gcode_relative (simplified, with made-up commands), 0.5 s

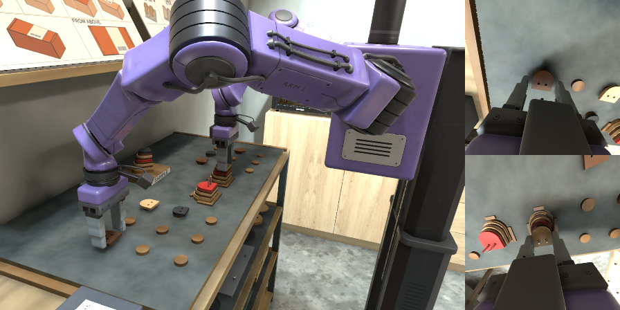R 416 -35 74, -1 0 -100, -1 -100 0, 39. L 537 342 37, 0 0 -100, 2 -100 0, 55. Base. Camera 120 809 443, 29 -89 -36, -95 -32 4

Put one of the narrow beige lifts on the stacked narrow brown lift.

T1 G91 G1 X0.0 Y-0.2 Z-1.2 A0.0 B0.0 C0.0 S35.8
T2 G91 G1 X0.0 Y0.6 Z-0.9
